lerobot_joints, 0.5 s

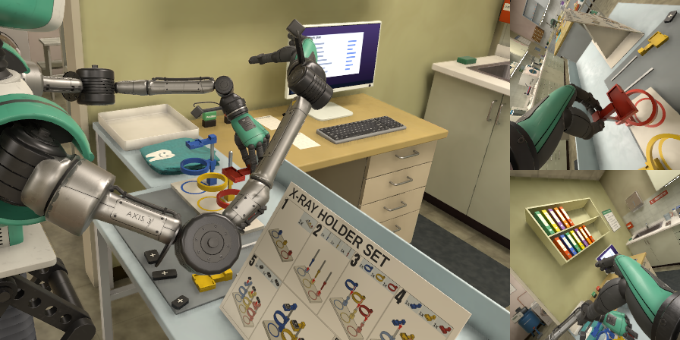R joints 60 35 -23 90 -74 51 -146, 559 -81 1354, -13 98 -16, 94 18 28, 96, tips 15 -12 123, 21 106 124, 4 106 125, -13 107 122, -28 104 102. L joints 75 23 -67 59 95 -64 -67, 621 53 1002, 24 -1 -97, -3 100 -2, 16, tips 16 -30 125, 24 -61 126, 7 -61 125, -10 -43 56, -22 -42 51. Torso joints 330. Base. Camera -86 -959 1614, 52 73 -45, 84 -54 8
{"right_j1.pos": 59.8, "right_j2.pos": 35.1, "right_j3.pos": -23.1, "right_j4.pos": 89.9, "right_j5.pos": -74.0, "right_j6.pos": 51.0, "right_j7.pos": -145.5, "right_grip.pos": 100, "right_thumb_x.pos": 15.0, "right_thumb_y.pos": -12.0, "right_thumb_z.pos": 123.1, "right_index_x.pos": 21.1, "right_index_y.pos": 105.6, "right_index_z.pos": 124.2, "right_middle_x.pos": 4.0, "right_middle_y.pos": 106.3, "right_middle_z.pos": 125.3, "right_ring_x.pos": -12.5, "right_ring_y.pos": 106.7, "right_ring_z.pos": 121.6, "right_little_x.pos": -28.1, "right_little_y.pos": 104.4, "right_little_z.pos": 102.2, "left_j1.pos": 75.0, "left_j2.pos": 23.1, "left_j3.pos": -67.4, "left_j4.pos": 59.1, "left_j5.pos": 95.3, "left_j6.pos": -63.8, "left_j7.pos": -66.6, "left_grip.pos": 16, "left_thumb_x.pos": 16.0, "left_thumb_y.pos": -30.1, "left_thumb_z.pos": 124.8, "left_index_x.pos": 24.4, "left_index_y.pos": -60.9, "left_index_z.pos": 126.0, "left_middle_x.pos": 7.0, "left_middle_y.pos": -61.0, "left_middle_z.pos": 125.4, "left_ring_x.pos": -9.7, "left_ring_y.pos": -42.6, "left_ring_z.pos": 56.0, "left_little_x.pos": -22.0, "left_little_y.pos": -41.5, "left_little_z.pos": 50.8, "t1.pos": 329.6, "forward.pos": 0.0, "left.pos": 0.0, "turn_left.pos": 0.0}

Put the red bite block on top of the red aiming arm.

{"right_j1.pos": 59.8, "right_j2.pos": 35.2, "right_j3.pos": -23.1, "right_j4.pos": 89.9, "right_j5.pos": -74.0, "right_j6.pos": 51.0, "right_j7.pos": -145.5, "right_grip.pos": 100, "right_thumb_x.pos": 14.9, "right_thumb_y.pos": -12.0, "right_thumb_z.pos": 123.1, "right_index_x.pos": 21.1, "right_index_y.pos": 105.6, "right_index_z.pos": 124.2, "right_middle_x.pos": 3.9, "right_middle_y.pos": 106.3, "right_middle_z.pos": 125.3, "right_ring_x.pos": -12.6, "right_ring_y.pos": 106.7, "right_ring_z.pos": 121.6, "right_little_x.pos": -28.1, "right_little_y.pos": 104.4, "right_little_z.pos": 102.2, "left_j1.pos": 76.6, "left_j2.pos": 24.7, "left_j3.pos": -67.2, "left_j4.pos": 66.1, "left_j5.pos": 93.6, "left_j6.pos": -65.1, "left_j7.pos": -60.1, "left_grip.pos": 34, "left_thumb_x.pos": 15.9, "left_thumb_y.pos": -22.3, "left_thumb_z.pos": 124.8, "left_index_x.pos": 23.4, "left_index_y.pos": -71.2, "left_index_z.pos": 126.0, "left_middle_x.pos": 7.0, "left_middle_y.pos": -70.9, "left_middle_z.pos": 125.4, "left_ring_x.pos": -9.7, "left_ring_y.pos": -42.1, "left_ring_z.pos": 59.5, "left_little_x.pos": -22.0, "left_little_y.pos": -40.5, "left_little_z.pos": 53.8, "t1.pos": 329.8, "forward.pos": 0.1, "left.pos": 0.0, "turn_left.pos": 0.0}
